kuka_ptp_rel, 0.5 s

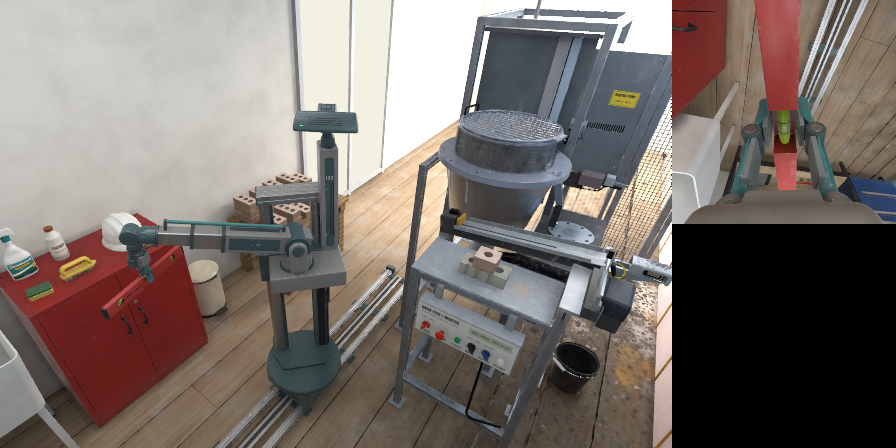R joints 87 102 104 104 1 -103 -57, 92 -648 1048, 1 2 -100, 49 87 2, 22. Torso joints 644. Base. Camera 1447 -62 2127, -82 15 -55, 18 98 0

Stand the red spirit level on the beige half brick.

PTP_REL {A1 -8.41, A2 2.57, A3 -33.5, A4 -33.5, A5 0.26, A6 -2.26, A7 2.75}
GRIP(10.2)
